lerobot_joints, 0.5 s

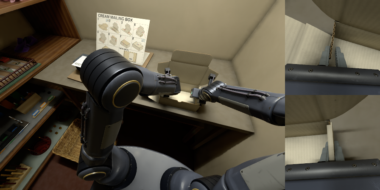R joints -23 19 -15 114 -50 24 48, 513 -182 21, 54 -1 -84, -1 -100 0, 9. L joints -58 40 -30 104 -45 34 79, 509 16 20, 57 13 -81, 21 -98 -1, 14. Torso joints 358. Base. Head 16 52. Camera 44 20 545, 59 17 -79, 28 -96 0
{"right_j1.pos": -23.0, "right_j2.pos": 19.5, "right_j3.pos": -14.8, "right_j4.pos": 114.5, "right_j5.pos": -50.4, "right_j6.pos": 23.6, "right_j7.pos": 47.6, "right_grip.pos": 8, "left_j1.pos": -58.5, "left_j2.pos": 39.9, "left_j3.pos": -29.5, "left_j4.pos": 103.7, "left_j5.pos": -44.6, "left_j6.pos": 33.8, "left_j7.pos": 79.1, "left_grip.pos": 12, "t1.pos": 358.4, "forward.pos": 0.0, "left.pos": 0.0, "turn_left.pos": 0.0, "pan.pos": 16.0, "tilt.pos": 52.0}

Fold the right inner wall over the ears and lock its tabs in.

{"right_j1.pos": -24.6, "right_j2.pos": 19.8, "right_j3.pos": -16.7, "right_j4.pos": 115.1, "right_j5.pos": -53.1, "right_j6.pos": 22.1, "right_j7.pos": 51.0, "right_grip.pos": 0, "left_j1.pos": -65.0, "left_j2.pos": 27.0, "left_j3.pos": -28.0, "left_j4.pos": 103.1, "left_j5.pos": -41.7, "left_j6.pos": 48.6, "left_j7.pos": 73.6, "left_grip.pos": 12, "t1.pos": 358.8, "forward.pos": 0.0, "left.pos": 0.0, "turn_left.pos": 0.0, "pan.pos": 15.9, "tilt.pos": 52.0}
